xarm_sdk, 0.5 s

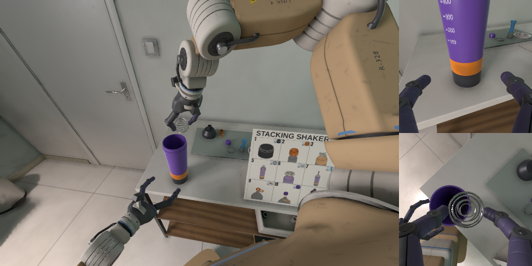R 446 -201 303, 39 4 -92, 5 -100 -3, 47, tips 0 -32 146, 0 32 147. L 398 -78 86, 53 -82 -24, -84 -54 0, 103, tips 0 60 147, 0 -60 147. Base. Head -33 39. Camera 92 -47 575, 65 -42 -63, -54 -84 0
right.set_servo_cartesian([445.5, -200.8, 303.0, -178.3, -22.9, 2.3])
right.set_gripper_position(319)
right.move_thumb(0.0, -31.7, 146.0)
right.move_index(0.0, 32.2, 146.6)
left.set_servo_cartesian([398.4, -78.4, 86.4, -180.0, -76.0, -57.2])
left.set_gripper_position(696)
left.move_thumb(0.0, 60.3, 146.5)
left.move_index(0.0, -59.6, 146.7)
base.move(0.0, 0.0, 0.0)
head.move(-32.5, 38.9)

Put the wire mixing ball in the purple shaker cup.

right.set_servo_cartesian([444.8, -165.1, 282.6, -180.2, -25.0, 15.1])
right.set_gripper_position(218)
right.move_thumb(0.0, -21.8, 143.9)
right.move_index(0.0, 17.6, 143.6)
left.set_servo_cartesian([398.6, -78.4, 86.4, -180.0, -76.0, -57.2])
left.set_gripper_position(698)
left.move_thumb(0.0, 60.2, 146.6)
left.move_index(0.0, -59.9, 146.7)
